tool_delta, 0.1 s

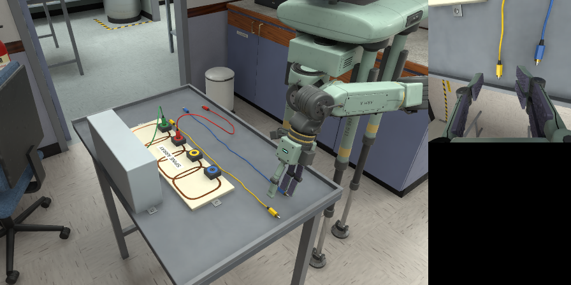R 165 616 638, -25 95 -19, 76 32 56, 54. Base. Camera 1531, -1 59 81, 100 2 0

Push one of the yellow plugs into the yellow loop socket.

R500500505500500500500 B500500500
